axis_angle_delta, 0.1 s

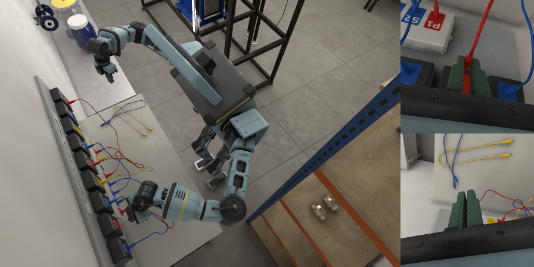R 429 -397 1141, 7 4 -100, -43 90 0, 3. L 616 292 1091, 51 -1 -86, 0 100 -2, 12. Base. Camera 452 580 2128, -24 -41 -88, -86 51 -1

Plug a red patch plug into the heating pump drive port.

right position: 0.0 0.0 0.0; gripper: 0.7
left position: -0.1 0.0 -0.1; rotation: 0.19 -0.23 -0.95 0.2; gripper: 0.0
base: 0.0 0.0 0.0
